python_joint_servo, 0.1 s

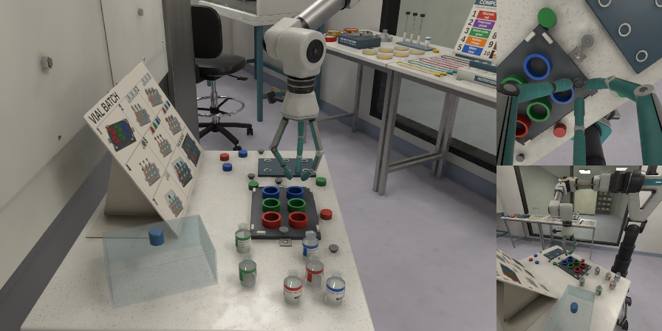R joints 89 92 -116 111 -101 65 21, 323 -447 54, 0 0 -100, -100 -1 0, 22, tips 0 -17 199, 15 9 199, -15 9 199. Torso joints 488. Base. Camera 709 395 536, -27 -85 -45, -95 31 -1
arm.servo_j([1.555, 1.608, -2.020, 1.934, -1.754, 1.135, 0.361])
arm.gripper.move(0.022)
arm.move_thumb(0.000, -0.017, 0.199)
arm.move_index(0.015, 0.009, 0.199)
arm.move_middle(-0.015, 0.009, 0.199)
torso.move(0.488)
base.move(0.000, 0.000, 0.000)

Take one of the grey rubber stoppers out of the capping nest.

arm.servo_j([1.545, 1.595, -2.029, 1.923, -1.757, 1.115, 0.365])
arm.gripper.move(0.028)
arm.move_thumb(0.000, -0.020, 0.200)
arm.move_index(0.017, 0.011, 0.199)
arm.move_middle(-0.018, 0.010, 0.199)
